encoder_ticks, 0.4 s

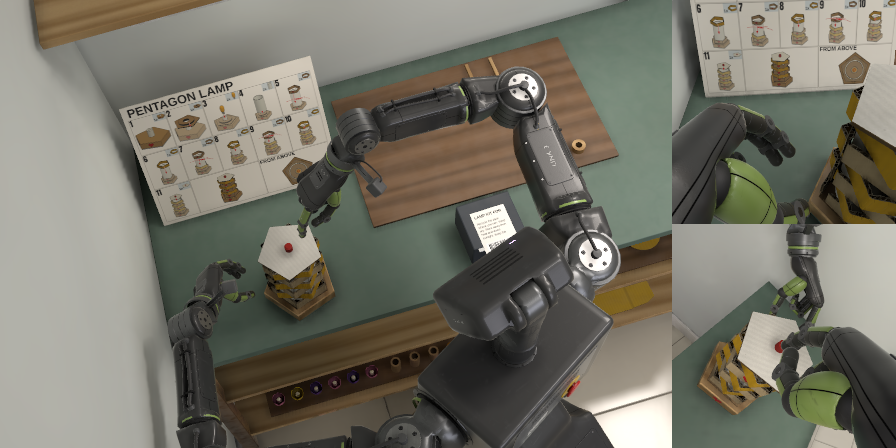R joints 104 31 -91 94 106 -64 -8, 483 -26 264, -2 -8 -100, 34 94 -8, 0, tips 33 79 94, 29 109 121, 5 40 64, -10 38 59, -22 38 55. L joints 77 52 -87 85 109 -38 14, 563 162 121, -18 -55 -82, -95 30 1, 39, tips 15 -20 125, 23 -74 126, 7 -74 125, -10 -40 66, -21 -39 59. Torso joints 386. Base. Camera -182 429 1740, 38 -27 -88, -71 -70 -9
3235,2402,1017,3117,3255,1323,1960,0,33,79,94,29,109,121,5,40,64,-10,38,59,-22,38,55,2925,2638,1056,3020,3288,1618,2208,39,15,-20,125,23,-74,126,7,-74,125,-10,-40,66,-21,-39,59,386,0,0,2048

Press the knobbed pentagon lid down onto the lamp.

3213,2611,1066,3281,3365,1288,1772,0,33,79,94,29,109,121,5,40,64,-10,37,59,-21,38,54,3044,2748,1040,3192,3268,1559,2331,45,15,-17,124,23,-77,126,6,-77,125,-10,-40,66,-21,-39,60,384,0,0,2048
